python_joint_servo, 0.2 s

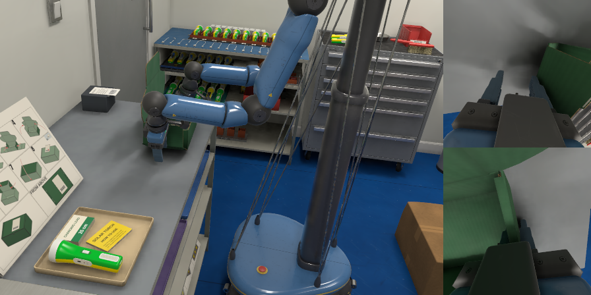R joints -26 13 84 -7 -85 19, 524 -33 19, 24 -3 -97, 11 -99 6, 16. L joints 23 12 89 20 -106 -11, 484 308 50, 4 -35 -94, 11 -93 35, 54. Torso joints 738. Base. Camera 60 1459 744, 16 -86 -48, -97 -22 7
right.servo_j([-0.447, 0.222, 1.461, -0.130, -1.483, 0.329])
right.gripper.move(0.016)
left.servo_j([0.403, 0.211, 1.550, 0.355, -1.849, -0.201])
left.gripper.move(0.054)
torso.move(0.738)
base.move(0.000, 0.000, 0.000)

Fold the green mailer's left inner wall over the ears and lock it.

right.servo_j([-0.452, 0.224, 1.433, -0.142, -1.454, 0.333])
right.gripper.move(0.012)
left.servo_j([0.394, 0.215, 1.556, 0.502, -1.883, -0.143])
left.gripper.move(0.056)
base.move(0.000, 0.000, -0.001)
